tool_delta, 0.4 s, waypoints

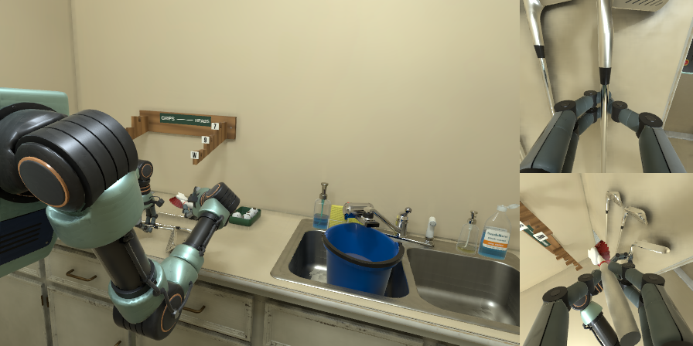R -209 326 956, -53 34 77, -12 88 -47, 6, tips 0 -14 145, 12 10 146, -12 9 146. L -392 469 1071, 5 99 13, -32 14 -94, 0, tips 0 2 141, 12 -2 144, -12 -1 144. Base. Camera 510, 1 21 98, 100 -6 0

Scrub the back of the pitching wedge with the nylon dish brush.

R500500500500500500494t500523488i500477488m500483491 L500499472t500484490i500512493m500514492 B500500500
